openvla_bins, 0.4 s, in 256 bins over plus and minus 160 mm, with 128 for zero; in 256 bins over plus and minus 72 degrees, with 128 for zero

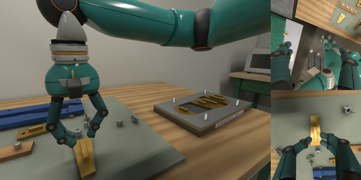R -113 91 273, 0 96 28, -88 13 -45, 21, tips 0 -19 146, 12 19 147, -12 19 146. L -387 -189 -239, 0 96 28, 70 -20 69, 126, tips 0 75 145, 12 -74 147, -12 -74 147. Base. Head -46 16. Camera 1070, 0 -96 -28

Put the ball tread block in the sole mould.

129 149 135 128 128 128 42 128 128 128 128 128 128 128 128 128 128 128 128 128 128 128 255 128 128 128 128 128 128 128 128 128 128 128 128 128 128
